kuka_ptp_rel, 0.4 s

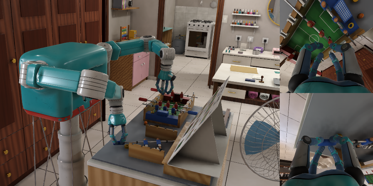R joints 93 33 -98 121 -105 80 -60, 344 -111 45, 19 -19 -96, 96 -17 22, 21, tips 0 -19 121, 20 0 123, 0 16 123, -15 0 122. L joints 70 79 -63 116 -84 89 -36, 403 330 155, -1 1 -100, 2 -100 -1, 27, tips 0 20 123, 20 0 124, 0 -20 124, -20 0 123. Torso joints 490. Base. Camera 852 -1131 675, -36 87 -33, 92 39 4

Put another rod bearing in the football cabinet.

R: PTP_REL {A1 2.68, A2 -6.28, A3 -1.94, A4 -1.51, A5 -0.05, A6 6.67, A7 4.74}
R: GRIP(6.6)
L: PTP_REL {A1 0.12, A2 -0.17, A3 -0.02, A4 0.01, A5 -0.02, A6 0.12, A7 0.20}
